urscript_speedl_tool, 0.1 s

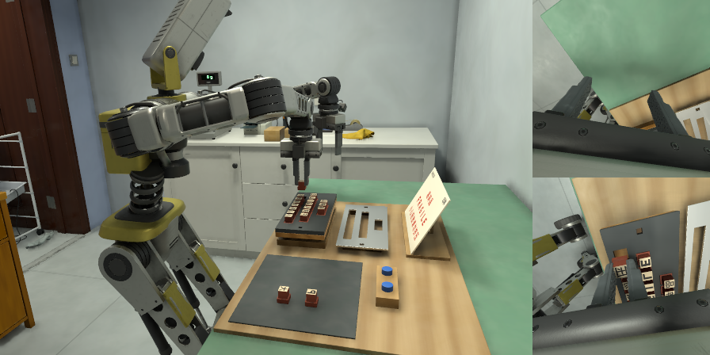R 87 335 1115, 0 100 0, 96 0 -26, 16. L 198 295 1336, 0 100 0, 56 0 -83, 80. Base. Camera 448, -1 28 96, 100 5 0

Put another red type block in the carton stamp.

speedl(in_tool([0.000, 0.000, 0.035, 0.00, 0.00, 0.00]), a=5) # right
rq_move(240) # right
speedl(in_tool([0.000, 0.000, 0.000, 0.00, 0.00, 0.00]), a=5) # left
rq_move(70) # left
set_base([0.000, 0.000, 0.00])
